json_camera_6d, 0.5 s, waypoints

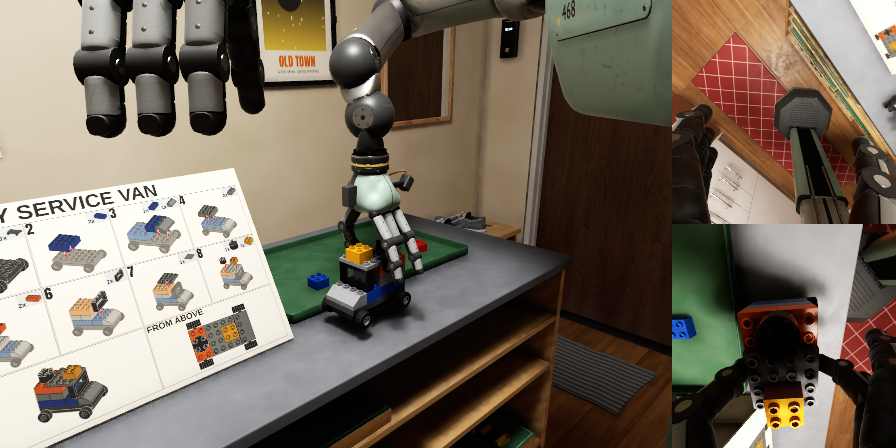R 59 57 771, 3 96 29, 69 19 -70, 57, tips 0 -39 144, 23 81 144, 0 35 146, -23 77 145. L -70 -75 266, 3 96 29, 10 -29 95, 126, tips 0 76 145, 23 -74 147, 0 -74 147, -23 -74 147. Base. Camera 397, -4 -96 -29
{"right": {"position": [0.059, 0.057, 0.771], "rotation": [0.727, -0.224, 0.649, 0.686, 0.194, -0.701], "gripper": 0.057, "thumb": [0.000, -0.039, 0.144], "index": [0.023, 0.081, 0.144], "middle": [0.000, 0.035, 0.146], "ring": [-0.023, 0.077, 0.145]}, "left": {"position": [-0.070, -0.075, 0.266], "rotation": [-0.994, 0.002, 0.109, 0.104, -0.293, 0.951], "gripper": 0.126, "thumb": [0.000, 0.076, 0.145], "index": [0.023, -0.074, 0.147], "middle": [0.000, -0.074, 0.147], "ring": [-0.023, -0.074, 0.147]}, "base": [0.000, 0.000, 0.000]}

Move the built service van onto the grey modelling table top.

{"right": {"position": [0.060, 0.079, 0.780], "rotation": [0.775, -0.207, 0.597, 0.632, 0.208, -0.747], "gripper": 0.042, "thumb": [0.000, -0.009, 0.136], "index": [0.023, 0.081, 0.144], "middle": [0.000, -0.006, 0.130], "ring": [-0.023, 0.077, 0.146]}, "left": {"position": [-0.069, -0.076, 0.267], "rotation": [-0.994, 0.002, 0.109, 0.103, -0.291, 0.951], "gripper": 0.126, "thumb": [0.000, 0.076, 0.145], "index": [0.023, -0.074, 0.147], "middle": [0.000, -0.074, 0.147], "ring": [-0.023, -0.074, 0.147]}, "base": [0.000, 0.000, 0.000]}
